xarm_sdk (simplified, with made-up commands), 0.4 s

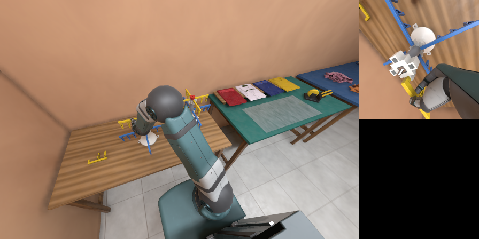R 638 264 269, 93 36 -1, -5 11 -99, 3, tips 16 34 124, 16 58 125, 7 45 63. Base. Head -20 48. Camera 14 146 881, 63 -23 -74, -34 -94 0
arm.set_servo_cartesian([637.7, 264.0, 269.1, -90.5, 6.9, -68.9])
arm.set_gripper_position(28)
arm.move_thumb(15.6, 33.5, 124.3)
arm.move_index(15.8, 57.9, 125.3)
arm.move_middle(6.7, 45.4, 62.9)
base.move(0.0, 0.0, 0.0)
head.move(-20.1, 47.5)

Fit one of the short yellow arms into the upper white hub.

arm.set_servo_cartesian([637.0, 265.8, 264.8, -90.4, 7.0, -68.7])
arm.set_gripper_position(0)
arm.move_thumb(17.6, 41.4, 122.3)
arm.move_index(16.8, 50.9, 123.2)
arm.move_middle(6.7, 45.5, 62.8)
head.move(-20.0, 47.5)
